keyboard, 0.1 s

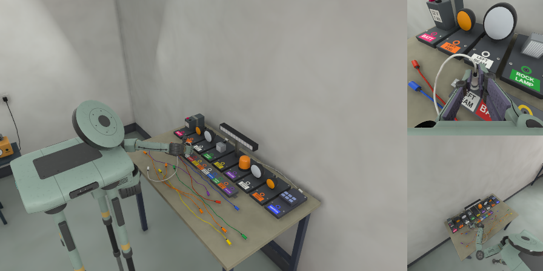R -110 1239 1735, 34 56 76, 91 0 -40, 13. Base. Camera 1301, -1 55 84, 100 1 0

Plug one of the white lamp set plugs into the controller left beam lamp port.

> r1 x12
